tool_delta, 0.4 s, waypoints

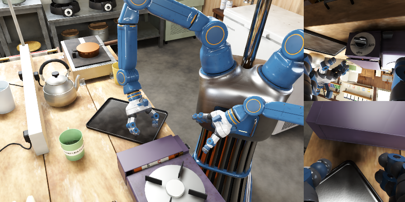R -21 722 759, 34 73 -60, -86 -2 -50, 66, tips 0 -45 116, 15 44 117, -15 44 117. L 203 699 703, -75 66 5, 12 20 -97, 115, tips 0 72 116, 15 -71 117, -15 -71 117. Camera 819, 1 61 79, 100 -1 0

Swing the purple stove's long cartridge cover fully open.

R493500509494503508501t500500500i500499500m500499500 L534479533483482475500t500500500i500500500m500500500
